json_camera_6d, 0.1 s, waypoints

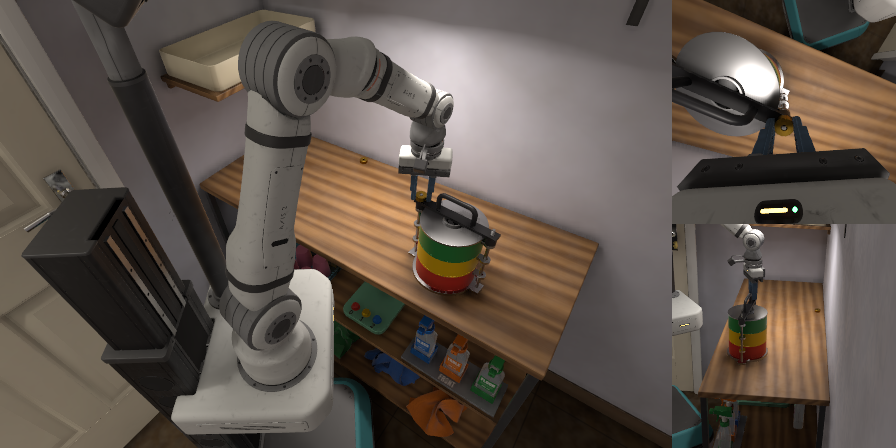R 203 -70 907, 7 72 69, -97 -11 21, 25. Base. Camera 810, -7 -71 -70
{"arm": {"position": [0.203, -0.070, 0.907], "rotation": [-0.225, 0.691, -0.688, -0.972, -0.106, 0.211], "gripper": 0.025}, "base": [0.000, 0.000, 0.000]}

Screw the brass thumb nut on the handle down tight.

{"arm": {"position": [0.202, -0.071, 0.907], "rotation": [-0.476, 0.642, -0.602, -0.877, -0.291, 0.383], "gripper": 0.035}, "base": [0.000, 0.000, -0.001]}
